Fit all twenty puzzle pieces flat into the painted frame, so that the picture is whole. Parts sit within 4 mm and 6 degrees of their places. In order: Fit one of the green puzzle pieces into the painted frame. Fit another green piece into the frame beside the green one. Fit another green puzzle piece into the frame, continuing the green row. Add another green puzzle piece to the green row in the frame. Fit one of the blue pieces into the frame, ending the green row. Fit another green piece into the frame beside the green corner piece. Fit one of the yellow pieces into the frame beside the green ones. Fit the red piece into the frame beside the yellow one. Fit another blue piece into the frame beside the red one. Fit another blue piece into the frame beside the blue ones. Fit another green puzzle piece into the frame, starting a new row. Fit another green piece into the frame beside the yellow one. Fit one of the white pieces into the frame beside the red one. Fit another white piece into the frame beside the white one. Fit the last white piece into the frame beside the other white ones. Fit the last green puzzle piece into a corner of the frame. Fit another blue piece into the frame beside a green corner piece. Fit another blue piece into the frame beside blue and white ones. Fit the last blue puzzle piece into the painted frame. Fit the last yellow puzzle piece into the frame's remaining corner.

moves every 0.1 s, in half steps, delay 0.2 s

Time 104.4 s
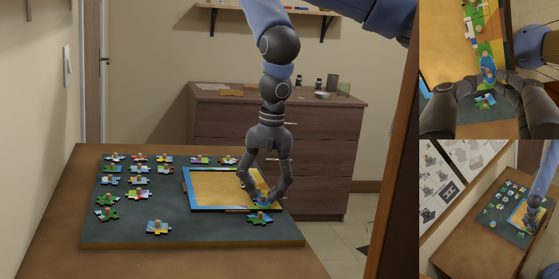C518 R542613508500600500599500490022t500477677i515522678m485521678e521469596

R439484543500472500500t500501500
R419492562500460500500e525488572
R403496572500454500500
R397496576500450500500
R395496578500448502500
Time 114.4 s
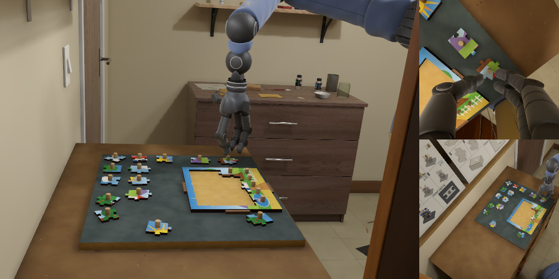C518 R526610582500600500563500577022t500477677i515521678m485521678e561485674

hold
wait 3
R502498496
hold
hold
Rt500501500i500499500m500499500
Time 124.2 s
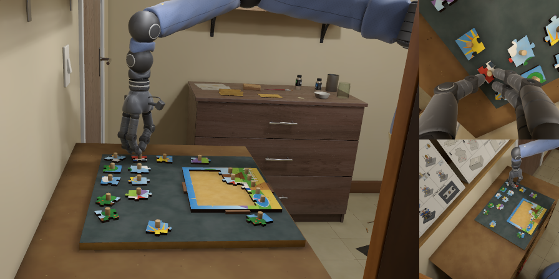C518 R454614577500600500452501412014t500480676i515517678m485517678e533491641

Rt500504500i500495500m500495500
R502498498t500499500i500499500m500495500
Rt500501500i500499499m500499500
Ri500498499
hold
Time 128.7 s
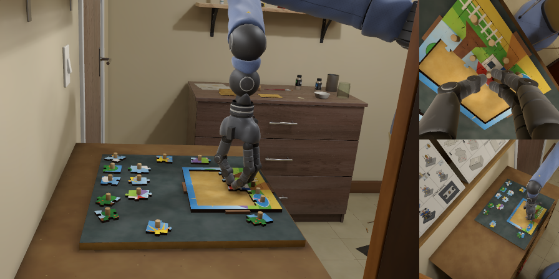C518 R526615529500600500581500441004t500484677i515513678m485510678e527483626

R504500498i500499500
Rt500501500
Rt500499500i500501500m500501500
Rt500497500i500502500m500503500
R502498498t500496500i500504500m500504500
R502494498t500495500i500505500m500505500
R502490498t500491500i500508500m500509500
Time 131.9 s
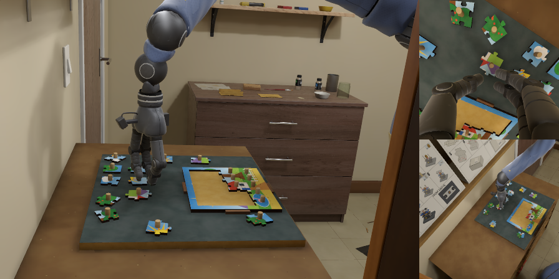C518 R469609514500600500442500582022t500477677i515522678m485521678e523460588

R500504498500498500500e492528510
Re492526510
R504498498
hold
hold
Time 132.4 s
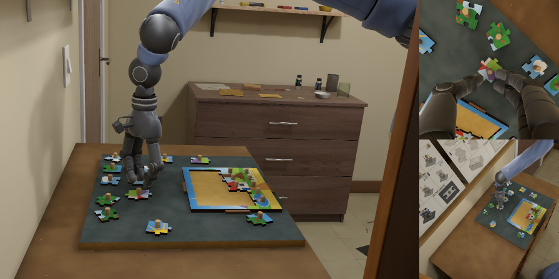C518 R466611513500600500433500575022t500477677i515522678m485521678e521466590

hold
hold
R500504500t500504500i500495500m500495500
R500510500t500505500i500494500
R500518500t500505500m500495500
R500520500t500505500i500494500m500494500
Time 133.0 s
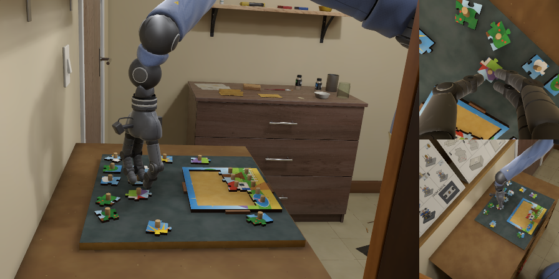C518 R466612514500600500434500575018t500479677i515519678m485519678e521467590

R502516498t500505500i500494500m500495500
R502508498t500505500i500494500m500494500
R502502498t500505500i500494500m500494500
Rt500499500i500499499m500494500
Rt500501499i500497498m500500499
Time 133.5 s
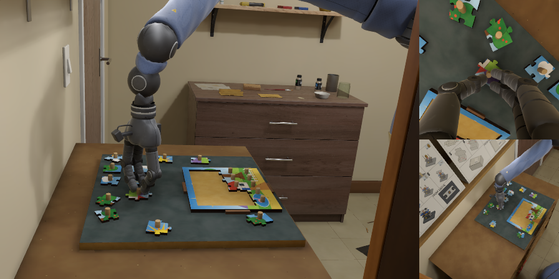C518 R466616514500600500434500575004t500485677i515512679m485512678e520470590

hold
Ri500498499
hold
R502490498
R504482498
R506470498500504500500
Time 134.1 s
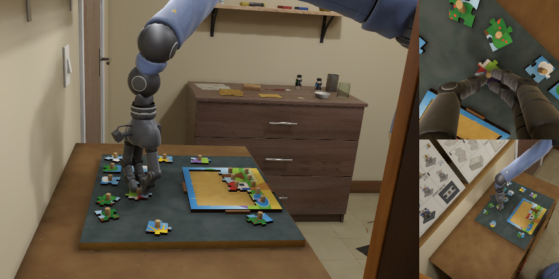C518 R466616514500600500434500575004t500485677i515512678m485510677e520470590

R512464498500512500500
R526462500500532500500e505504530
R542466501500552500500e503516542
R556478501500572500500e503520544
R564488499500584500500
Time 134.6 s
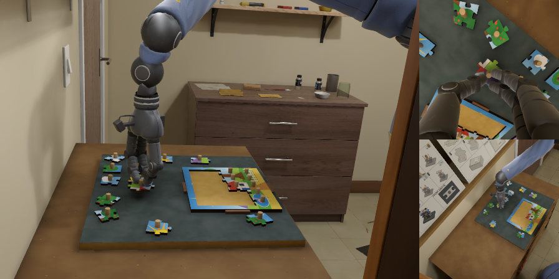C518 R468609514500600500443500582004t500485677i515512678m485510677e521468593

R566496497500588498500
R564498497500588498500
R564498499500588498500
R562500501500586498500e500526526
R560498501500586498500e500524520
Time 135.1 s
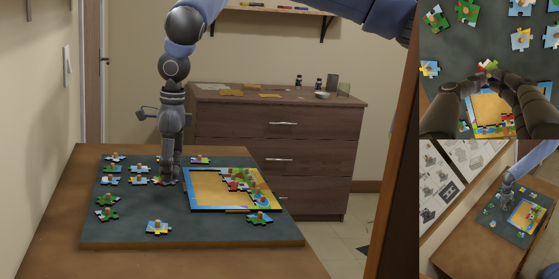C518 R484606514499600500513501599004t500485677i515512678m485510677e522473605

R560498499500586498500e500524522
R560498499500586498500e500526522
R556498503500584498500e502522520
R556498503500584500500
R556498503500586500500
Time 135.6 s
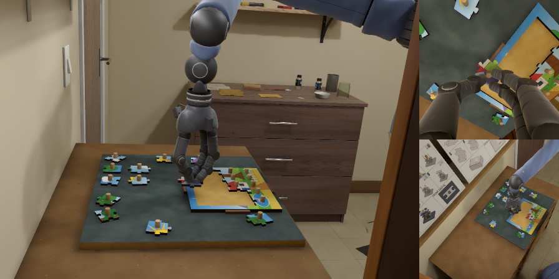C518 R498607515499600499575501566004t500485677i515512678m485510677e522479612

R558498503500586498500
R556500505500586498500e500522514
R556500507500586498500e502516514
R558504507500586498500e502520516
R556510507500580498500e502522514
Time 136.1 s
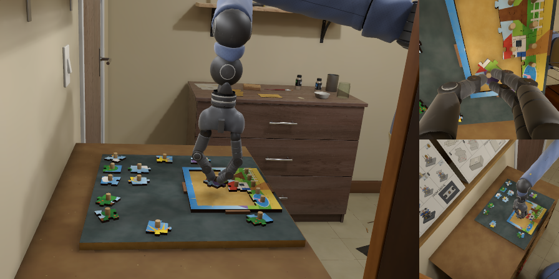C518 R514607516499600500599501486004t500485677i515512678m485510677e523484617

R544514505500564498500e502500504
R530516503500544498500e502480494
R516516500500522500500e500482490
R506516498e500490494
R502510498
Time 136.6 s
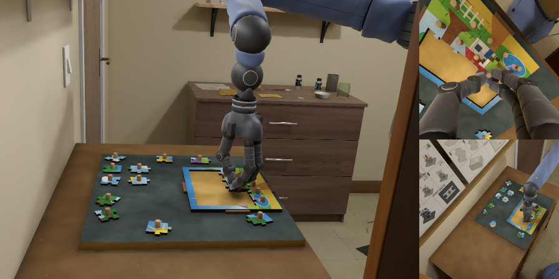C518 R526610518499600500572500430004t500485677i515512678m485510677e523484618

R502504500
hold
hold
hold
hold
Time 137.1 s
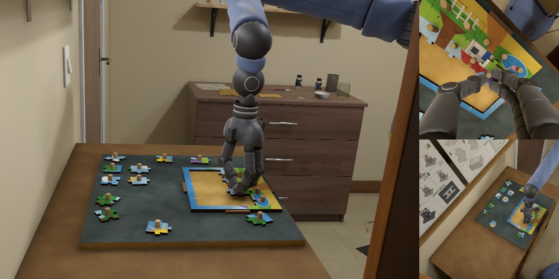C518 R527613519499600500570500428004t500485677i515512678m485510677e523483616

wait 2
R504498496500498500500
hold
R504498496502498500500
hold
R502498496500498500500
R502502498
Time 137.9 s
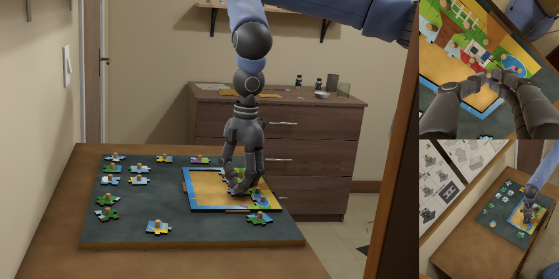C518 R527613518500600500571500429004t500485677i515512678m485510677e523483615

R502504498
R502506498
R502506498
R504504498
R504502498
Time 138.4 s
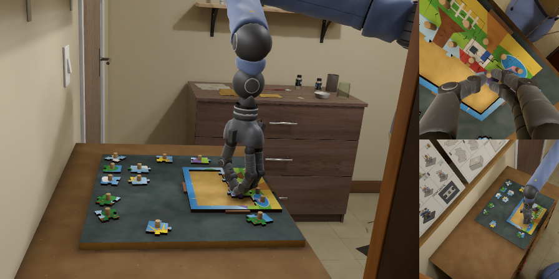C518 R527614518500600500571500430004t500485677i515512678m485510677e522484615

R502500498
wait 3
Ri500499500
R502500498t500499500i500499500
Rt500498500i500502500m500502500
Rt500497500i500503500m500503500
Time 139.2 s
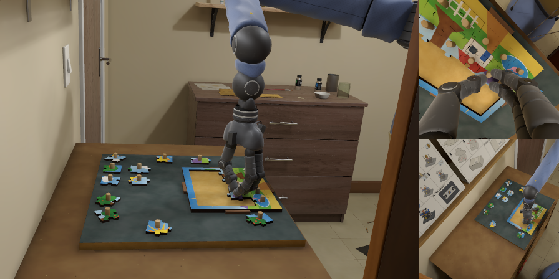C518 R527615518500600500571500430004t500485677i515512678m485510677e522485615

R502496498t500496500i500505500m500505500
R504492498t500492500i500509500m500509500
R504488498t500495500
R502486498i500505500
R502480500i500501500m500503501
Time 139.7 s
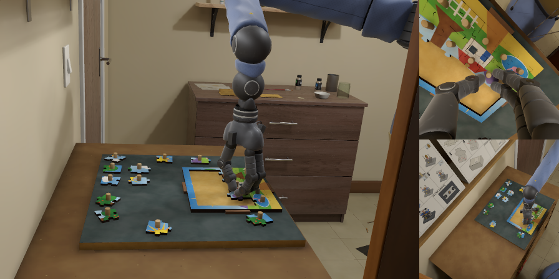C518 R527615518500600500571500430011t500481677i515516679m485514677e522485615

R500474504
R492472518
R485476538e521482546
R471484571500498500500e533488573
R458490599500496500500e546498597
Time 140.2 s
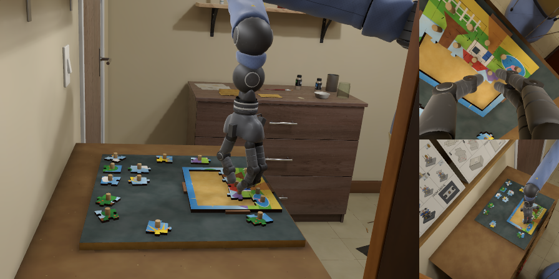C518 R527610519499600500571500430022t500477677i515522678m485522678e524482618

R450496617500496500500e554506607
R448498625502496500500e558506605
R446496625502496500500e562504601
R446496623502496500500e562508593
R448498617502496502500e560508583
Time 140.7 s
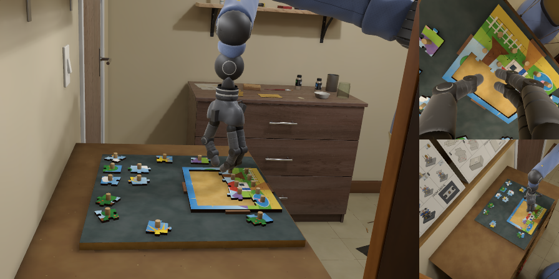C518 R515608546500600500573500432022t500477677i515522678m485522678e536480642

R454504609502496502500e551512567
R466506583502496500500e537512547
R479506552e523510530
R488506524
R496506506502500502500
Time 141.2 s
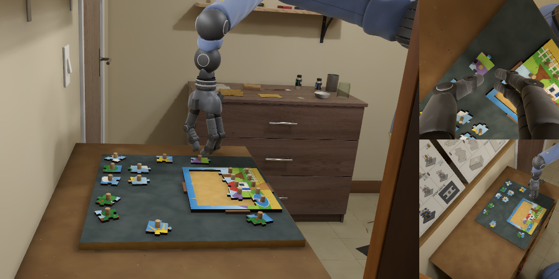C518 R502609575501600499576499435022t500477677i515522678m485522678e550482662

hold
hold
hold
R504498498
hold
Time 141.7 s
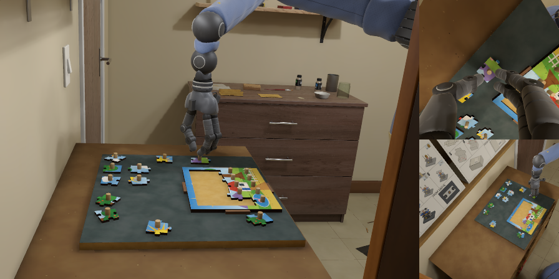C518 R500611579500600500576500435022t500477677i515522678m485522678e551483664

R502498498
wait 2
R502502498t500505500i500495500m500495500
R500510498i500494500
R500516498t500505500i500494500m500494500
R500520498t500505500i500494500m500494500
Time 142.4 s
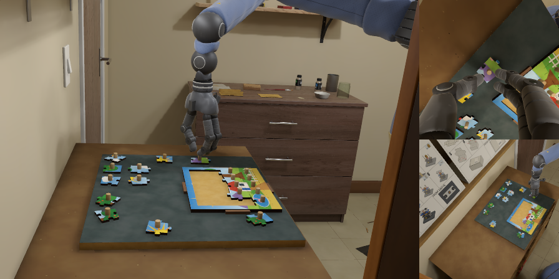C518 R500611579500600500576500435020t500478677i515521678m485521678e551483664

R502516498t500505500i500494500m500494500
R502510498t500505500i500494500m500494500
Rt500501500i500498500m500494500
Rt500502499i500497498m500499499
Ri500497498
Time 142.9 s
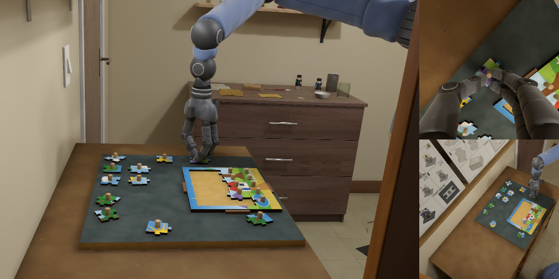C518 R500616579500600500576500435005t500485677i515513679m485513678e550486663

hold
hold
R502496498
R502490498
R502482498
R504470494
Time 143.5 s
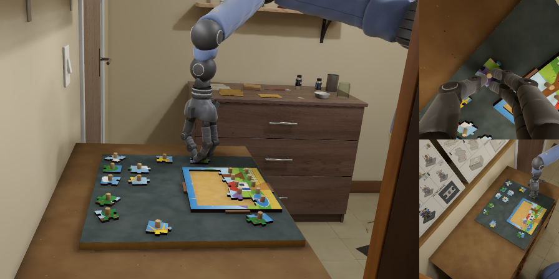C518 R500616579500600500576500435004t500486677i515513679m485511678e550486663

R508462484e502482498
R519460458500498500500e490478482
R531466425e473480464
R542478393500498500500e455486441
R552488373500496500500e443488421
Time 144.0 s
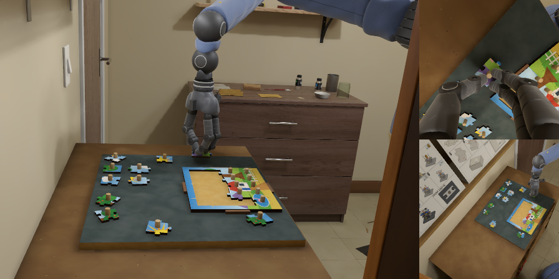C518 R502609575500600500576500435004t500486677i515513679m485511678e550482662

R555494363e436496409
R557496361500496498500e434500397
R559500361500496498500e436502389
R559500363500496500500e440506385
R556502367498496500500e448508385
